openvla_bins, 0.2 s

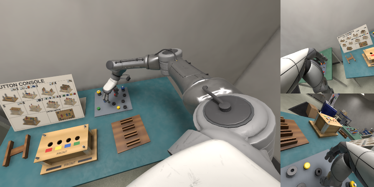R -197 33 837, 0 68 73, -72 51 -48, 54, tips 13 16 134, 25 86 135, 7 86 136, -11 44 71. L -610 209 -10, 0 68 73, 62 58 -54, 104, tips 9 10 133, 25 -112 135, 7 -113 135, -11 -113 131. Base. Head -38 47. Camera 1517, 0 -68 -73

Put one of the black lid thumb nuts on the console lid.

128 130 130 128 128 128 110 129 132 128 128 124 128 128 123 127 128 128 128 128 128 128 128 128 128 255 128 128 128 128 128 128 128 128 128 128 128 128 128 128 128 128 128
